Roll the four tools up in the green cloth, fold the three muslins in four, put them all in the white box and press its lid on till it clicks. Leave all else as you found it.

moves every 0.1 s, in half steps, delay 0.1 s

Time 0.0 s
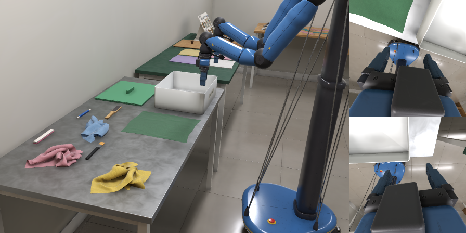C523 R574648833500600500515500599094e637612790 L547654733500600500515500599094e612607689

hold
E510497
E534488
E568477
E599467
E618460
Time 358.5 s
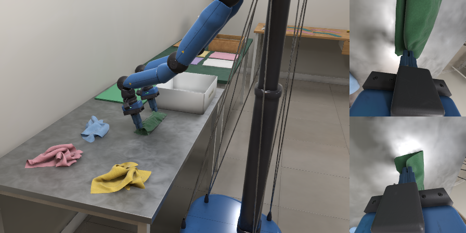C523 R483699734532594491590467473003e534606735 L466699677532594490591467473003e510606650

L498502501501500502500
hold
hold
hold
hold
hold
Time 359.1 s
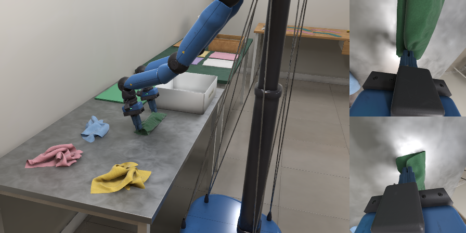C523 R482700734530595491591469473003e534606735 L466700677530595491591469473003e511606650

R502500499
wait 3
R500500500500500500510 L500498500500500500506
R500500500500500500507
L500500500
hold
hold
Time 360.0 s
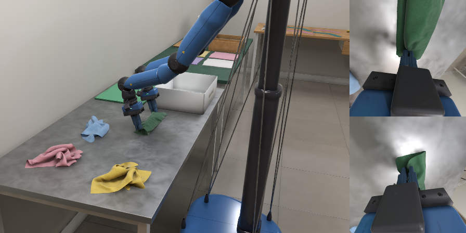C523 R482700734530595491591468473013e534606735 L466700677530595491591469473003e511606650

L500500500500500500497
R500500500501500502497
hold
R502500499500500500506
hold
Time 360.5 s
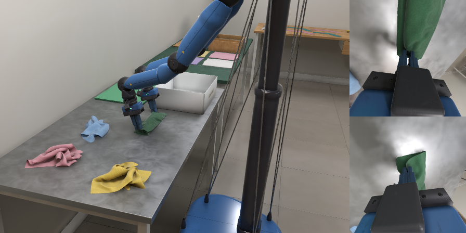C523 R482700734530595491591469473003e535606735 L465700677530595491591469473008e510606650

R500498500 L502498499500500500507
hold
L500500500
hold
hold
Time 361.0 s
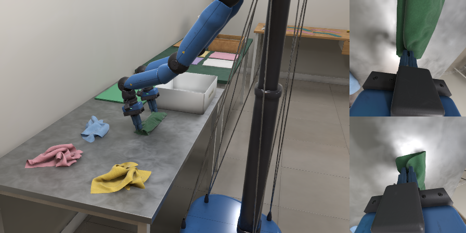C523 R482700734530595491591469473008e535606735 L466700677530595491591469473009e511606650

hold
R500500500500500500509 L500500500500500500507
hold
R500498500500500500517 L500498500500500500508
hold
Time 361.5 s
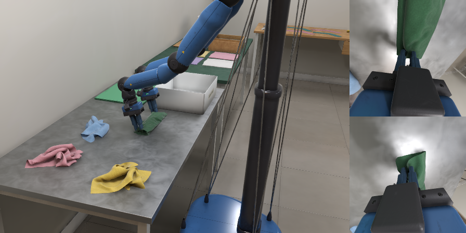C523 R482700734530595491591469473009e535606735 L465700677530595491591469473016e511606650

R501494502501500502500 L499494498501500502500
R499484502501500504500 L498484499503500503500
R499470502502500508500 L498470499504498505500
R499454504503500510500 L499454496503500510500
R502446506503500512500 L498446492503500512503
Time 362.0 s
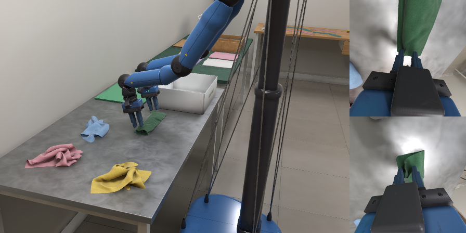C523 R482695735526596492592473473025e540609734 L465695677526596493592473473024e515609648

R505448511504500513500 L499448488504500513500
R509450516504500515500 L499450482504500515500
R513450523506500519500 L499450475506500519500
R516452527508500519500 L498452471506500519500
R515454525507500517500 L500456471505500517500
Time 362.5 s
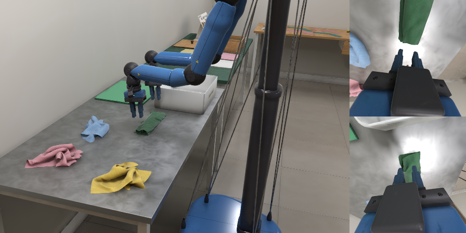C523 R484681739510599497595489472025e556616734 L464681672511599498595489472027e529616640

R514462521504500515500 L500464473503500516500
R511474518503500512500 L500474479501500512500
R505486511502500506500 L499484490502500506500
R501494504 L499494496
hold
